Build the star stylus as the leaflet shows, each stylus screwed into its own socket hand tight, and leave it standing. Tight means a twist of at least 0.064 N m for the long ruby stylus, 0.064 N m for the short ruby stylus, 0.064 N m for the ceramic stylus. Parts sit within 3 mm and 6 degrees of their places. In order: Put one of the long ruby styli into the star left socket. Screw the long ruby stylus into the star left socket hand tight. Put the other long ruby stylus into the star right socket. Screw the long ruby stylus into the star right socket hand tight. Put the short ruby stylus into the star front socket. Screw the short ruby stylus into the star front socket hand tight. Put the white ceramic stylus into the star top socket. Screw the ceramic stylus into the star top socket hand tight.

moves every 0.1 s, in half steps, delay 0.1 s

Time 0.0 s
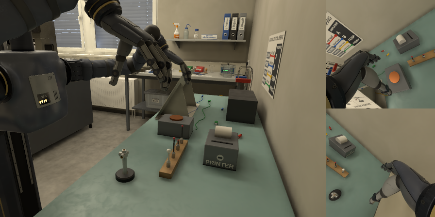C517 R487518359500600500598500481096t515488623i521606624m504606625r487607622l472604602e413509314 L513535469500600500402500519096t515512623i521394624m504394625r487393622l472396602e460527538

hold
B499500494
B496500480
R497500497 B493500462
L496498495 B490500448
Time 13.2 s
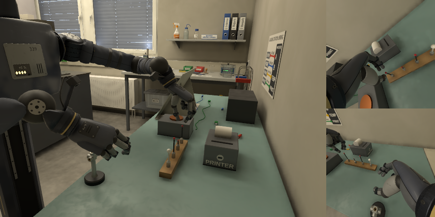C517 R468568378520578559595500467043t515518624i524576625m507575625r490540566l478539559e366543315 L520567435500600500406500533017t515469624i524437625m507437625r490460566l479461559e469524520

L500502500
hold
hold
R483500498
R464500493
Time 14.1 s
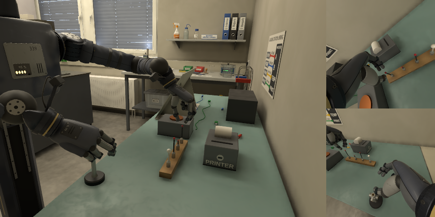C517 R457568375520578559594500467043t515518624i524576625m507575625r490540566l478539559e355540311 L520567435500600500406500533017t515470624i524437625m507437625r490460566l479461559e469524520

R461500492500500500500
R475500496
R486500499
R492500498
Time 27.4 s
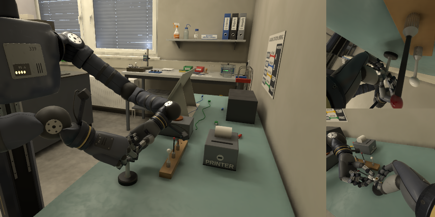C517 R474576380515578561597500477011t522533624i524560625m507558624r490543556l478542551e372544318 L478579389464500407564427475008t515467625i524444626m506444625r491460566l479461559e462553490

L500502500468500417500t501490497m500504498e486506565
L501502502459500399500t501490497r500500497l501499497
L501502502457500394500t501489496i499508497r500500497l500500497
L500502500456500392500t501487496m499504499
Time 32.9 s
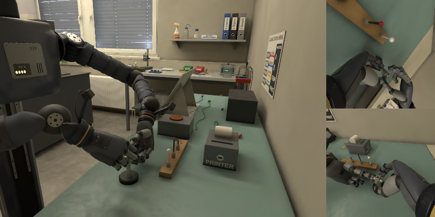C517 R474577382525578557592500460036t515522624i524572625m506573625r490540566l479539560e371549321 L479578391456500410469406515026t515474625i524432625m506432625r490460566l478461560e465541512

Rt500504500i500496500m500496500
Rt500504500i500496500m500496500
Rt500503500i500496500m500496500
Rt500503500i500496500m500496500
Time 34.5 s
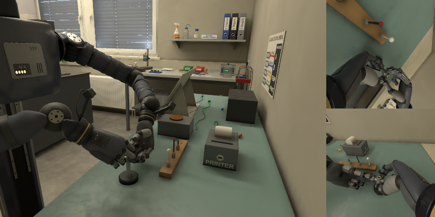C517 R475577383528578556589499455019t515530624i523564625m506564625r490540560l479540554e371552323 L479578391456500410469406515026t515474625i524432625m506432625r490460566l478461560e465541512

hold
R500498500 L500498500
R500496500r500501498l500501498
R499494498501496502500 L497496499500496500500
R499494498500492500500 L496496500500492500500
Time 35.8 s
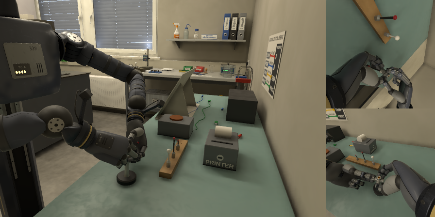C517 R474576381514578560597500477019t515530624i523564625m506563625r490543556l478542550e372545318 L477578390477500403466406508026t515474625i524432625m506432625r490460566l478461560e464540516

R500502500 L497502499
R500504500 L497506499
R498504501
R497504499
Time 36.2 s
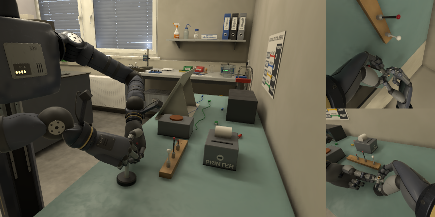C517 R474577381513578561598500479019t515530624i523564625m506563625r490543556l478542550e373544318 L476578389480499402466406508026t515474625i524432625m506432625r490460566l478461560e463542516

hold
R500504500
hold
hold
hold
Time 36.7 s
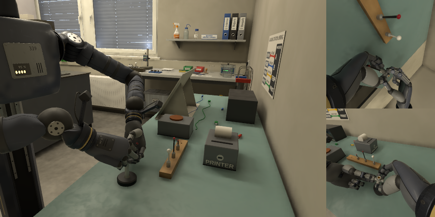C517 R474577381514578561598500479019t515529624i523563625m506563625r490543556l478542550e372545318 L476578390480499402466406508026t515474625i524432625m506432625r490460566l478461560e463542516

L500500500503500505500t500494499i500504500m500504500
L500500500503500514500
L502502499508500535500t500494500i500504500m500504500e504500491
L503502501513500557500i500504500m500504500e503508485
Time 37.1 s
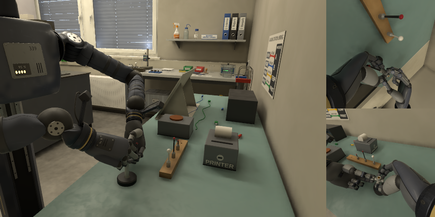C517 R474577381514578561598500479019t515529624i523563625m506563625r490543556l478542550e372545318 L476578390480500402474404506018t515469624i524436625m506436625r490460566l478461560e464541515

Re503494496 L502500499515500572500t500501500i499500500m500500501
L501498497517502584500t500496498i499503499m500503499r500500499l501500499
L501498497518502586500t500495500i500505500m500505500r500500501l501500500
L499498498516502574500t500497500i500504500r500500501
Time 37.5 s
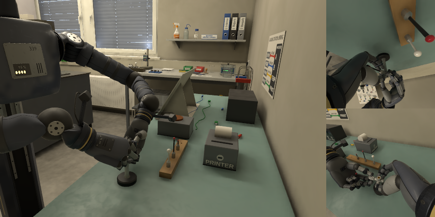C517 R474577381513578561598500479019t515529624i523563625m506563625r490543556l478542550e373544318 L477578390480500402531405494012t515466623i523439625m506439625r490460566l479461559e465543510

L500498500509500550500t500498501i500503501m500504501
L500500500503500517500t500504500i500501500m500505500
L500502500495500480500t500497499m500502499r500500499
L500502500488500438500t501492497i499503498m499503497r500500497l500499498
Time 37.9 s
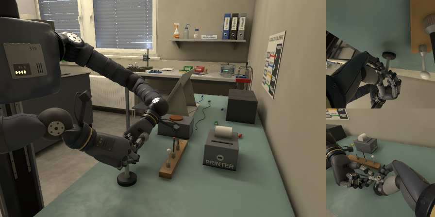C517 R474577381513578561598500479019t515529624i523563625m506563625r490543556l478542550e373544318 L477578390480499402555417489008t515466624i524442626m507444626r490460567l479461560e466545505

L500500500481500412500i499503499l500500497
L500500500481500412500t500491498i499504499m500503499r500500497l501500497e496482539
L501500502484498422500t500491497i499505498m500503499r500500497l501500497
L501500502482498427500t500490497i499506498m500504499r500500497
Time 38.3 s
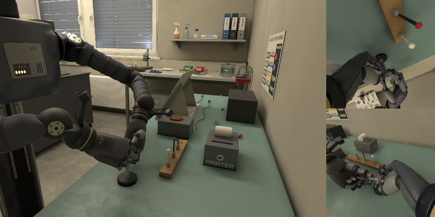C517 R474577381514578561598500479019t515529624i523563625m506563625r490543556l478542550e373544318 L477578389479500402497400501005t516463624i523442625m506444624r490460563l479461557e465542512

L497500499483500429500t500488496m500504498r500500497l500500498e469536522
L497498499484500431500r500500497l500500498e443570516
L500498500483500429500i499508497m500505498l500500498e417594512
L500500500482498418500r500499497l500499498
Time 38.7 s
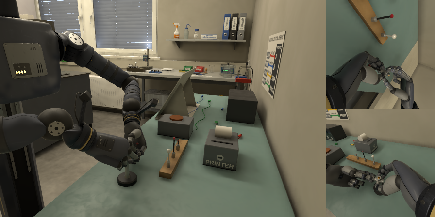C517 R474578381513578561598500479019t515529624i523563625m506563625r490543556l478542550e373544318 L476578389479499402447416512004t516462623i523441625m506444625r490460560l479461554e458549517

L500500500479496409500
L502498499480498415500
L503500501483498429500t499491497i499507498m500505498r500499499l500499499
L501500502489498460500t500496499i499503499m500502499
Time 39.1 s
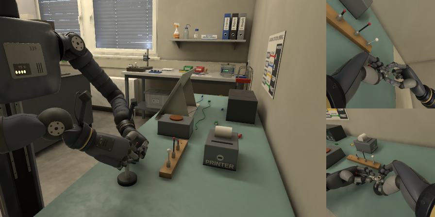C517 R474577381514578561598500479019t515529624i523563625m506563625r490543556l478542550e373544318 L476578389478500402408466520004t516462624i524442625m506444625r490459557l479460552e438567516

L500500500498498497500t500501500i500499500m500499500r500500501l500500501
L503498498507498542500t500501500i500498500m500498500r500501501l500501501
L502498499517500580500m500499500
L500500500522500593500
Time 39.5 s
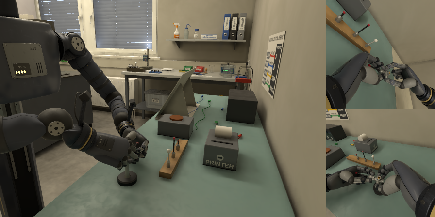C517 R474577381514578561598500479019t515529624i523563625m506563625r490543556l478542550e373544318 L476578389480499402412456519007t515464624i524441625m506442625r490459558l478460553e436569516

L501502502522500593500i500501500
L500500500520502589500i500501500
L503502501521502587500e555450483
L503502501523502586500e527484474
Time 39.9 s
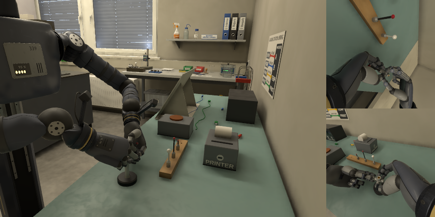C517 R474578381513578561598500479019t515529624i523563625m506563625r490543556l478542550e373544318 L476578389480499402460409509008t515464624i524441625m506441625r490460558l478460553e454553516

L500500500522502593500t501499499m500502499
L500500500522502605500t501501500m501500500r500500502l501500502
L500500500521504598500t500501500i500504500r500500508l501501507
L500498500517504580500t500502500m500499500
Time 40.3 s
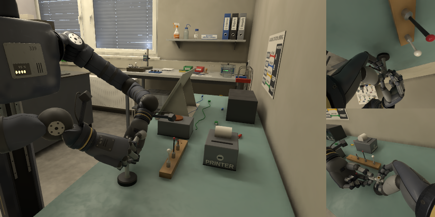C517 R474578381514578561598500479019t515529624i523563625m506563625r490543556l478542550e373544318 L477578390481499402531405494009t515465624i524441625m507442625r490460559l479460554e459551509

L501498497511502549500i500505500
L499498498502500512500t500497499i499501499m499502499
L500500500491500468500t501491498i498503498m500505498r500500498l500499498
L500500500484500426500t501486496i498505497m500507497r500500497l501500497
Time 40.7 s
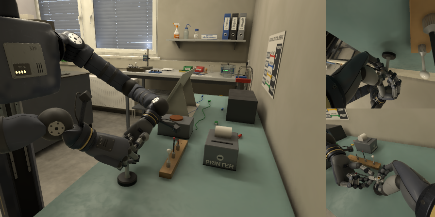C517 R474578381513578561598500479019t515529624i523563625m506563625r490543556l478542550e373544318 L477578389480499402553416490007t515465623i524443626m506442625r490460566l479461559e461552503

L498500501479500402500i498507498
L499500503478500395500r500500497l501500497
Rt500514496i500495499 L499500503477498398500r500500497
L498500501476500404500l500500498e450540530
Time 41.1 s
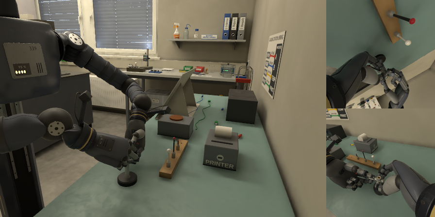C517 R474578381514578561598500479019t515529624i523563625m506563625r490543556l478542550e373544318 L477578389479500402483401503004t516463623i523443626m506444624r491460562l480461556e458551512

L497498499477500405500r500500497l500500498e419572515
L500498500477498398500
L501500502476496396500t500490497i499507497r499499497l500499498
L500500500478498411500
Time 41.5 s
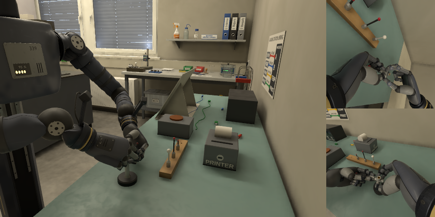C517 R474577381513578561598500479019t515529624i524563625m506563625r490543556l478542550e373544318 L476578389479500402421441517004t516463623i523443626m506443624r491460559l479461553e443563516

L498500501483498434500
L500500500492498465500i499506498r500499498l500499499
L500500500497498490500
Lt500492497i499505498m499504498r500499499l500499499
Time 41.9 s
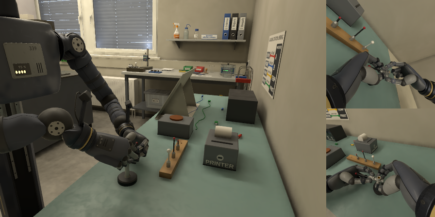C517 R474577381513578561598500479019t515529624i524563625m506563625r490543556l478542550e373544318 L476578390479500402404479520004t515463623i524444625m506443624r490459557l479459552e430572514

Lt500494498i499504498m500503499r500498499
hold
Li499503499m500503499
L500500500502500503500t500497499i499502499m500502499r500501500
L502498499503502510500t500501500i500501500m499500500
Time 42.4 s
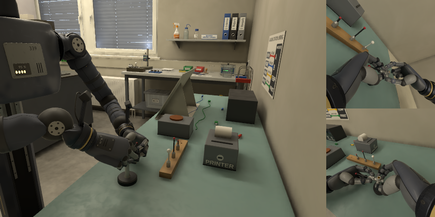C517 R474577381513578561598500479019t515529624i524563625m506563625r490543556l478542550e373544318 L476579390480500402404479520005t515463623i524443625m506443625r490457556l478458551e429573514

L503498501509502536500i500499500m500499500
L503498501518502573500
L502500499524502596500
L500500500526500604500
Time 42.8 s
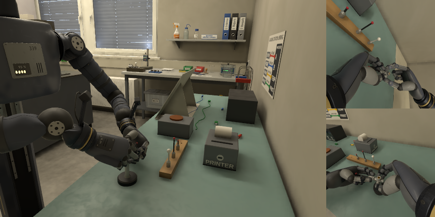C517 R474577381513578561598500479019t515529624i524563625m506563625r490543556l478542550e373544318 L476578390479500402420443518008t515465624i524443625m506441625r490458556l478458551e438567516

L500500500527500606500m500501499
L500500500526502607500m500502499
Rt502514497 L502500499526502607500
L502500499527502609500
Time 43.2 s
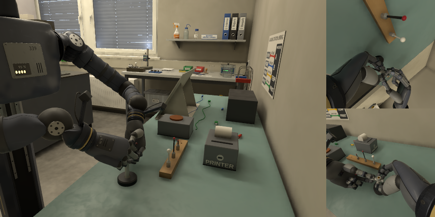C517 R474578381513578561598500479019t515529624i524563625m506563625r490543556l478542550e373544318 L477578390479500402487401502008t515465624i524442625m506442624r490458556l478458551e454555513

L502500499524502601500t500502501i500504501m500498501r500502510l501502509
L502498499519500583500t501498500i499501500m500501500l501502508
L499498498511500553500t501492498i499503498m500503499r500501506l500501505
L499498498504502519500t502487496i498505497m500506498r500499498l500500498
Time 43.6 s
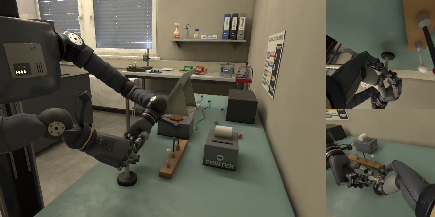C517 R474578381513578561598500479019t515529624i524563625m506563625r490543556l478542550e373544318 L477578390479501402553416488008t515465624i524443626m506441625r490460565l479461558e459554503

L500500500494502478500t501491497i499505498m500504498r500500497
L500502500483500434500t501491497i499506498m500504498r500500497l501499498e495494540
L498502501479500404500t500495499i499504499m500502499r500500497l501499498
L499502503476500392500t500494498m500502499l501499498
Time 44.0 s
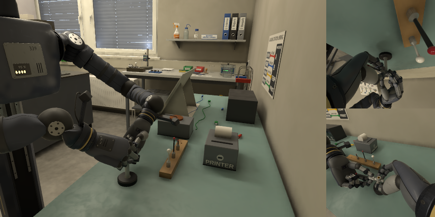C517 R474578381513578561598500479019t515529624i524563625m506563625r490543556l478542550e373544318 L477578389478500402527404494004t516463623i524443625m506443624r490460561l479460556e459554505

L499502503473500391500t500492497i499504498m500503499r500500497l500500498
L498500501474500393500t500490496i499505498r500499497l500500498e449536536
L500500500474500393500l500500498e427560520
L500500500473500391500m500504498
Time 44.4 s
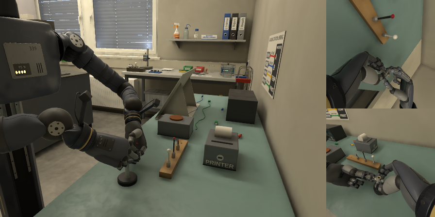C517 R474578381513578561598500479019t515529624i524563625m506563625r490543556l478542550e373544318 L476578389478501403448416511004t516462623i524443625m506443624r491459558l479460553e452557515

Rt502514496i498494498m500494498 L500500500475498397500i499506498r499499499l500499499
L500500500480498415500r499499499l500499499
L500500500486498442500t500495498i499504499m500503499
L500500500493498479500t500499500i499500500m500501500r501500500l500501500
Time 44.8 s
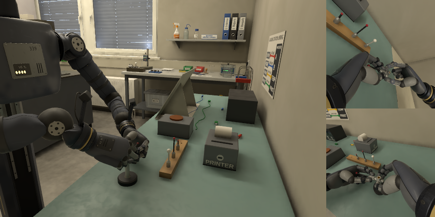C517 R474577381513578561598500479019t516529624i523563625m506563625r490543556l478542550e373544318 L476578390478501403406471521004t515462623i524443625m506442624r490458557l478459551e435570515

L501500502504498519500t501500500i500499500m500499500r501501501
L503498501514500561500t501500500
L502498499520500594500t500499500
L502500499526500607500m500501500e591432499
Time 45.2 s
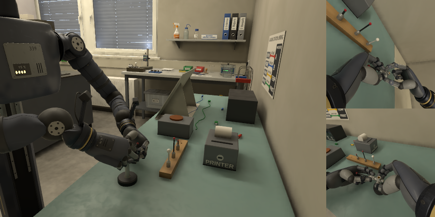C517 R474577381513578561598500479019t516529624i523563625m506563625r490543556l478542550e373544318 L476578390478500402417448519007t516463623i524442625m506440625r491459557l478460552e437568516

L500502500528500611500
L501502502528500612500m500503499
L500502500528502612500t501498499
L500500500528502611500
